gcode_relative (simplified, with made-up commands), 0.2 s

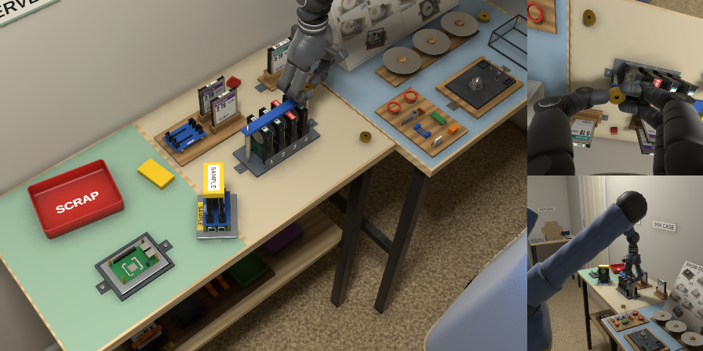R 696 47 124, 0 0 -100, -21 98 0, 13, tips 0 -19 158, 15 16 159, -15 16 159. Camera -95 732 1170, 50 -36 -79, -58 -81 0

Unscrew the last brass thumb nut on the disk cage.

G91 G1 X0.0 Y0.5 Z0.2 A0.3 B0.2 C18.9 S0.0
M100 (thumb) 0.0 2.0 -1.0
M100 (index) 0.0 -1.6 -1.0
M100 (middle) 0.0 -0.5 -1.0
